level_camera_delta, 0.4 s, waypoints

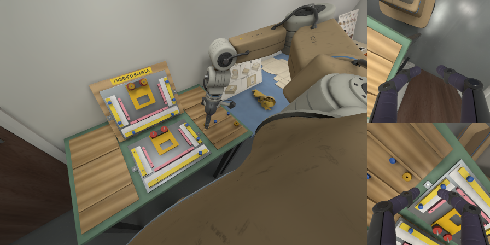R 111 512 404, 0 100 0, -28 0 -96, 30, tips 0 -24 146, 0 23 146. L -409 483 -74, 0 100 0, -43 0 -90, 26, tips 0 21 146, 0 -21 147. Base. Head -43 52. Camera 634, 0 79 61, 100 0 0

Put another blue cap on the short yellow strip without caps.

R585528581500552499498t500500500i500500500 L500500500500500500499t500500500i500500500 B500500500 E501500
